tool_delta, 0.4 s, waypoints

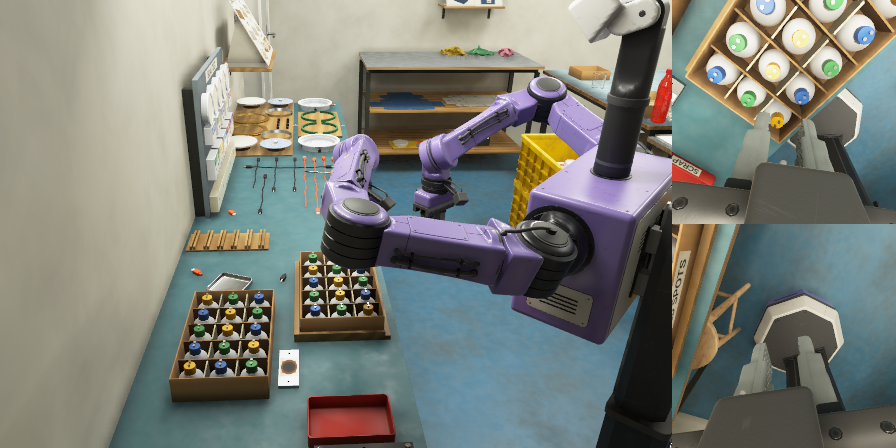R 236 636 1235, 0 100 0, 75 0 66, 27. L 43 597 1104, 0 100 1, 83 0 56, 27. Base. Camera 778, 0 44 90, 100 -1 0

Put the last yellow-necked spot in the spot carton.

R500500500 L491509470500499500500 B500500500
